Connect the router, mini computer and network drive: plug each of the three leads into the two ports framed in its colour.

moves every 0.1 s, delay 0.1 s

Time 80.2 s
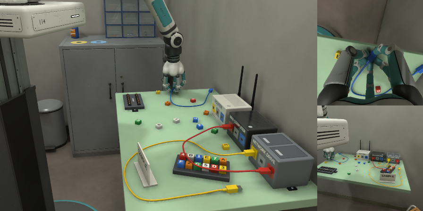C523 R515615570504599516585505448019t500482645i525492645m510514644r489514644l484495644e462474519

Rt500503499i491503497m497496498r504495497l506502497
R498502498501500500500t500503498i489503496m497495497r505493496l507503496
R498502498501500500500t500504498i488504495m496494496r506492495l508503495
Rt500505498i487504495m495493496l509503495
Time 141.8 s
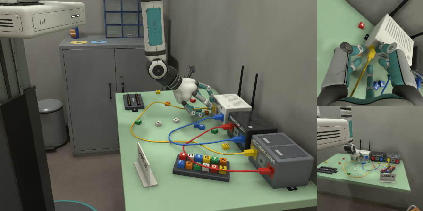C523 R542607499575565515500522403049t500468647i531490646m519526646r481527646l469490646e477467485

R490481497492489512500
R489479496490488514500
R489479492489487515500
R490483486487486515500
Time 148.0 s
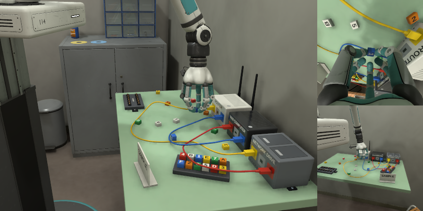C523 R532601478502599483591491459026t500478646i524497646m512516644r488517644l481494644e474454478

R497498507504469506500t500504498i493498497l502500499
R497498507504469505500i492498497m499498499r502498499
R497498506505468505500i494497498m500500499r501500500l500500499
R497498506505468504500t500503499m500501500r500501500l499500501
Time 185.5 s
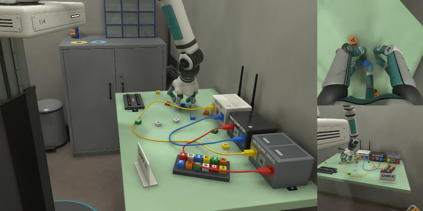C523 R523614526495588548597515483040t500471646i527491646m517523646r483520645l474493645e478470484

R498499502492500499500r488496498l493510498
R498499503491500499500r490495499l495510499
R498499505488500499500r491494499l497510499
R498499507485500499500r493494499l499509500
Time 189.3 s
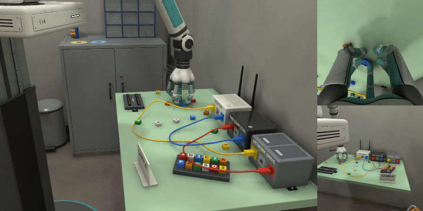C523 R522616533500600496597499477034t500476647i524492647m515521647r486521647l475491647e470470506

Rt500503498m497495497r503494497l506503496
Rr503494497
R499496499502500500500m499498499r501495498
R498493499506500500500
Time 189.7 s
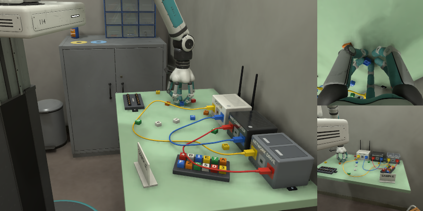C523 R522616533500600497597499477026t500479645i519494644m512516644r489520645l479490645e470470506

R498492497512499501500
R498492496517499502500
R498493494519500502500
R498495494519500501500
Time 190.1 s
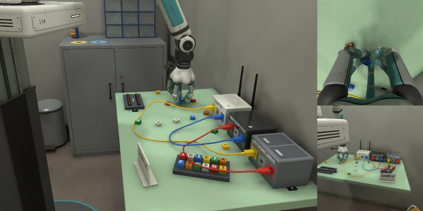C523 R522613533498599516597505478026t500479645i519494644m512516644r489520645l480490645e471466500

R498497495518500501500
R499497496519500502500
R499497496519500502500
R500497495519500501500
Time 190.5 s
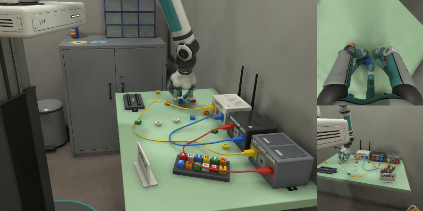C523 R521611531496591542597514480026t500479645i519494644m512516644r489520645l480490645e475466491

R500498495519500501500
R500499495519500501500
R499501495518500501500
R499502496515500501500
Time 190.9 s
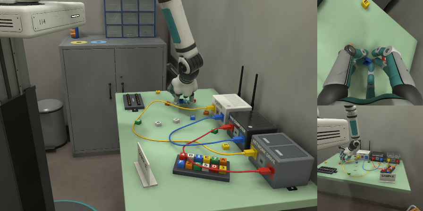C523 R522611530494576565597520485026t500479645i519494644m512516644r489520645l480490645e479472481

R499502497511500501500
R499502497506500500500
R499502497
R499502497499500500500
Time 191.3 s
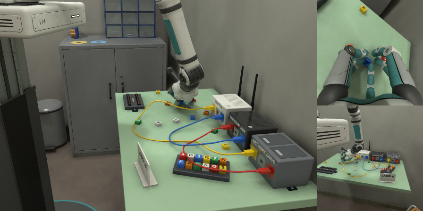C523 R522612529493566575597523488026t500479645i519494644m512516644r489520645l480490645e481479476

R499501497496500500500
R499500498492500499500
R499500498490500499500
R499500499489500499500
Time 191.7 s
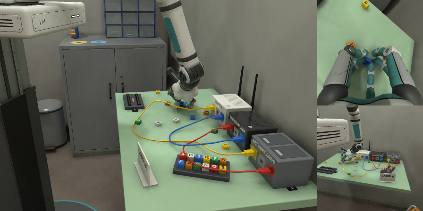C523 R522613528494572569597522486026t500479645i519494644m512516644r489520645l480490645e480477477

R499501499488500499500
R499500499488500499500
R499500499488500499500
R499500499490500499500
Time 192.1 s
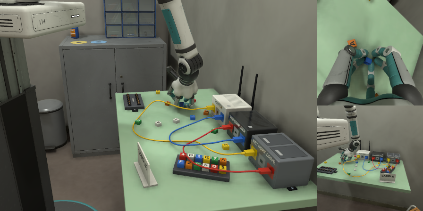C523 R522614528495583556597518483025t500479645i519494644m512516644r490519644l480490645e479472482

hold
R498500499498500500500
hold
hold
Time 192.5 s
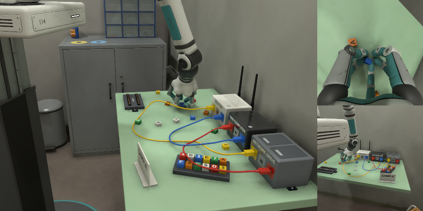C523 R522614527496587550597516482025t500479645i519494644m512516644r491519644l480490644e478470484

hold
R499500499497500500500
R499501498494500499500
R499502498492500499500
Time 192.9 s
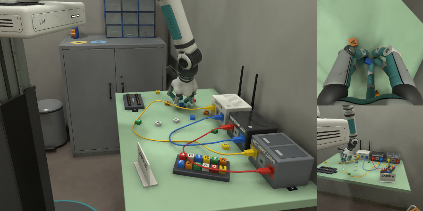C523 R522615527496588547597515481025t500479645i519494644m512516644r491519644l480490644e478470485

R499502499492500499500
R500501499493500499500
R499500499495500499500r498497500l501504500
Rt500497501i503499501m502503501r496500501l497503501
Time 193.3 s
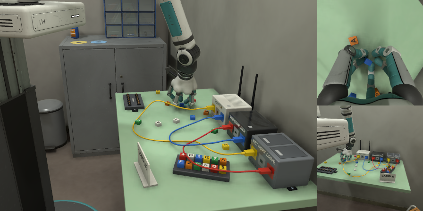C523 R522616526497593537597511480024t500479645i519494644m512516644r491518644l481489644e476468488

R499499498499500500500t500491501i509497502m505508502r492505502l491501502
R499498499t500488502i513496503m508511503r490509503l487499503
R499498500t500490501r489509503l487499503
R498498501m504506501r490508503l487500503
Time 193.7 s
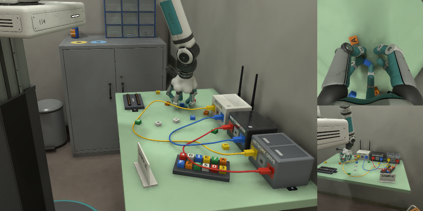C523 R522615526497593536597511480041t500469646i528491646m517524646r487522645l476490645e476468489

R498499501r490508502l488500502
R499499501r491507502l488500502
R499499501r492507502l489499502
R499499501r493507502
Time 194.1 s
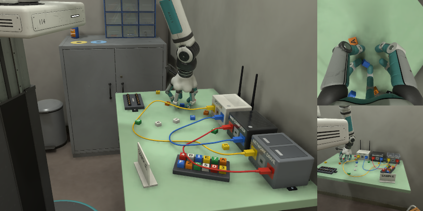C523 R522614527497593535597511480051t500466646i532490647m520528647r480526645l469490645e476467490

R498500501r494506502l492499502
R498500501
Rl494498503
Rr497504503
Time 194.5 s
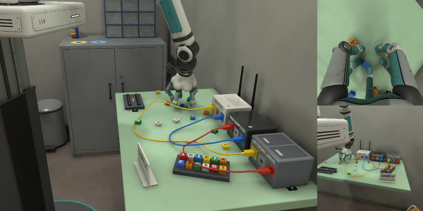C523 R522614528497594535597511480053t500466646i532490647m520528647r477528646l465491646e475466490

Rr498504503l496497503
R498501499499500500500r499504502
R498501501494500500500
R498501503488500499500t500501500i499500500m499498500r501501501l500499501
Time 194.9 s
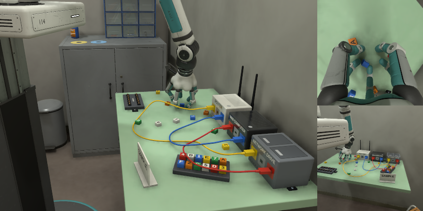C523 R522613528497594533597510479053t500466646i532490647m520528647r478529647l466490647e475466490

R498501505484500499500t500502500i496501499m498497499r503497499l505500499
R498501506482500499500t500505499i493502498m496494498r506492497l509502497
R498501504482500498500t500505498i492503497m496494497r507491496l511503496
R500501501484500498500t500505498i493502497m496494498r505493497l508503497
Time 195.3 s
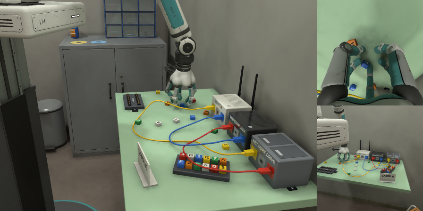C523 R522615529498600510598504478045t500469646i527491646m517524645r482525646l471491646e472466499

R500500498490500499500t500501501i501500501m501501502r500500501l500500501
R500499497496501499500t500501502i500500502m500500502r497503502l496499502
R499499497t500501502m499500502
R499499498t500504501i498501501m498497501r498502501
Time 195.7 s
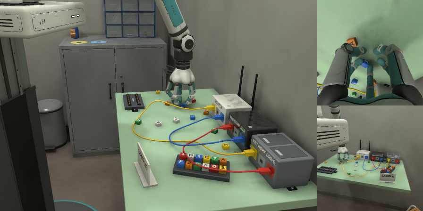C523 R522615529500600497597499477040t500472646i525492646m516522646r483524646l473491646e470468504

R499499498t500505500i497501500m497497500
R499499498t500504498i496501498m498496498r503495498l506502498
Rt500502500i499500500m499499500r501499500l501501500
Ri499500500m500499500r502497500l504502500
